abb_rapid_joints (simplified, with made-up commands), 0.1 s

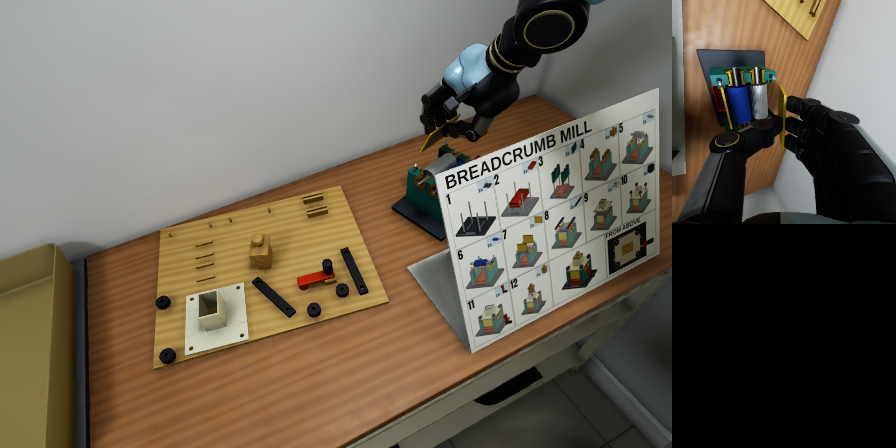R joints 37 30 24 124 -65 0 34, 706 -136 219, 50 5 -86, 84 20 50, 0, tips 0 -12 176, 30 8 178, 0 9 178, -30 9 178. Torso joints 625. Base. Camera 220 311 653, 62 -25 -74, -45 -89 -8
MoveAbsJ [37.0,30.4,24.4,123.7,-65.3,0.2,34.1], v10, fine, tool0;
g_MoveTo 0.0;
Set_thumb [0.0,-12.1,175.5];
Set_index [30.3,8.4,178.1];
Set_middle [0.0,8.7,178.0];
Set_ring [-30.3,9.1,178.0];
Set_torso [624.9];
Set_base [0.0,0.0,0.0];

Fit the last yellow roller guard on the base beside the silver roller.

MoveAbsJ [30.1,30.4,14.2,124.4,-69.2,-6.8,37.7], v500, fine, tool0;
g_MoveTo 0.4;
Set_thumb [0.0,13.6,162.0];
Set_index [30.3,-6.3,171.3];
Set_middle [0.0,-5.8,171.4];
Set_ring [-30.3,-5.3,171.9];
